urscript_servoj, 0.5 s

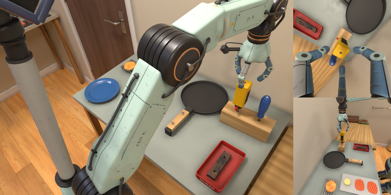R joints -2 25 65 0 81 -12, 558 22 248, 0 0 -100, 97 24 0, 68, tips 0 -45 147, 35 20 146, -36 21 146. Torso joints 249. Base. Camera -15 -277 768, 34 62 -70, 81 -58 -12
servoj([-0.0403, 0.4439, 1.1341, -0.0056, 1.4051, -0.2014])
rq_move(133)
set_thumb([0.000, -0.045, 0.147])
set_index([0.035, 0.020, 0.146])
set_middle([-0.036, 0.021, 0.146])
set_torso([0.249])
set_base([0.000, 0.000, 0.0000])

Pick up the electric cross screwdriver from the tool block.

servoj([-0.0421, 0.4516, 1.2039, -0.0062, 1.3391, -0.1862])
rq_move(157)
set_thumb([0.000, -0.037, 0.147])
set_index([0.030, 0.017, 0.146])
set_middle([-0.030, 0.017, 0.147])
set_base([0.000, 0.000, -0.0001])
